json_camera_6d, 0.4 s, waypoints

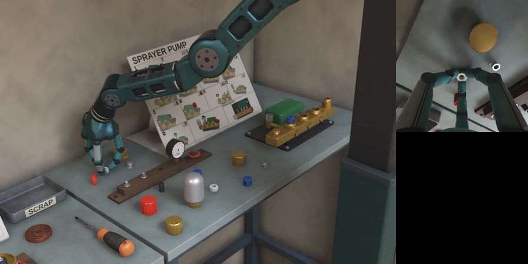R -250 93 1415, 3 90 43, 83 22 -52, 18, tips 0 -17 153, 14 8 153, -16 9 152. Base. Camera 707, -3 -90 -44
{"arm": {"position": [-0.250, 0.093, 1.415], "rotation": [0.560, -0.375, 0.739, 0.828, 0.222, -0.515], "gripper": 0.018, "thumb": [0.000, -0.017, 0.153], "index": [0.014, 0.008, 0.153], "middle": [-0.016, 0.009, 0.152]}, "base": [0.000, 0.000, 0.000]}

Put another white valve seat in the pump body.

{"arm": {"position": [-0.251, 0.054, 1.396], "rotation": [0.560, -0.374, 0.739, 0.828, 0.220, -0.516], "gripper": 0.004, "thumb": [0.000, -0.012, 0.151], "index": [0.008, 0.005, 0.150], "middle": [-0.010, 0.006, 0.150]}, "base": [0.000, 0.000, 0.000]}
